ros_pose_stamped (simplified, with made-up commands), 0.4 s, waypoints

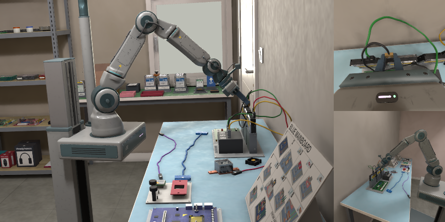R 665 206 184, 68 13 -73, 18 -98 -1, 22. Base. Camera 810 -1696 571, -26 94 -22, 97 25 -5
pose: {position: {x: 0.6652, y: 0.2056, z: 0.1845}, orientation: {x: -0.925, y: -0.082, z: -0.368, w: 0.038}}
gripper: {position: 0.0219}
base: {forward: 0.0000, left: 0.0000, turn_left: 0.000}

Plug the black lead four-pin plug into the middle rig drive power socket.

pose: {position: {x: 0.6652, y: 0.2056, z: 0.1745}, orientation: {x: -0.925, y: -0.081, z: -0.369, w: 0.036}}
gripper: {position: 0.0000}
base: {forward: -0.0001, left: 0.0000, turn_left: 0.000}
